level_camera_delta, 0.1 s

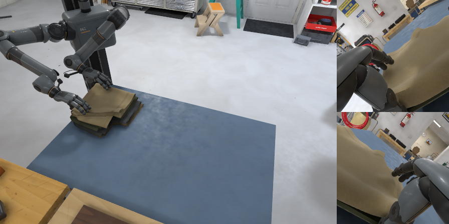R -469 829 873, 39 91 -14, 85 -41 -34, 96, tips 16 -13 122, 29 106 123, 6 107 125, -18 107 121. L -399 829 1057, 39 91 -15, -84 42 34, 96, tips 17 13 122, 29 -106 123, 6 -107 125, -18 -107 121. Base. Camera 1701, 0 70 72, 100 0 0

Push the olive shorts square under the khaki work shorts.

R505500498500500500500t501503501i500500500m500501500r500500500 L505500498500500500500t500500500i500500501m500500500r500500500
